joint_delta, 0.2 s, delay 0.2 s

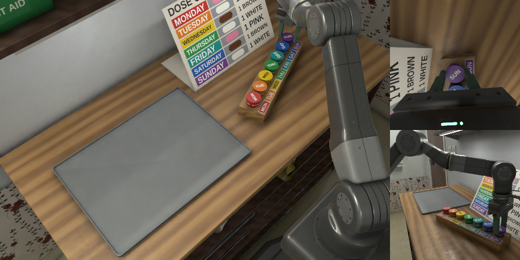R joints 32 66 35 0 79 -142, 632 -440 913, 0 0 -100, -94 -34 0, 46. Torso joints 452. Base. Camera 45 540 1856, 44 -39 -81, -68 -74 -2

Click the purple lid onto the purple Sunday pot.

R499496500500506501490 B500500500
